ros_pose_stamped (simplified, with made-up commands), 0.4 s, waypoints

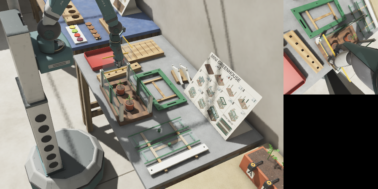R 383 -46 195, -16 59 -79, 16 -77 -61, 0, tips 24 62 114, 22 69 93, 5 68 100. Base. Camera -181 -1346 1233, 38 63 -68, 88 -47 5
pose: {position: {x: 0.3826, y: -0.0462, z: 0.1952}, orientation: {x: -0.940, y: -0.105, z: 0.052, w: 0.321}}
gripper: {position: 0.0000}
thumb: {thumb_x: 0.0245, thumb_y: 0.0621, thumb_z: 0.1137}
index: {index_x: 0.0223, index_y: 0.0690, index_z: 0.0928}
middle: {middle_x: 0.0053, middle_y: 0.0676, middle_z: 0.0996}
base: {forward: 0.0000, left: 0.0000, turn_left: 0.000}

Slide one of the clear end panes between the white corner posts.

pose: {position: {x: 0.3822, y: -0.0439, z: 0.1500}, orientation: {x: -0.940, y: -0.105, z: 0.051, w: 0.321}}
thumb: {thumb_x: 0.0256, thumb_y: 0.0698, thumb_z: 0.1084}
index: {index_x: 0.0223, index_y: 0.0675, index_z: 0.0932}
middle: {middle_x: 0.0053, middle_y: 0.0663, middle_z: 0.0996}
base: {forward: 0.0000, left: 0.0000, turn_left: 0.001}
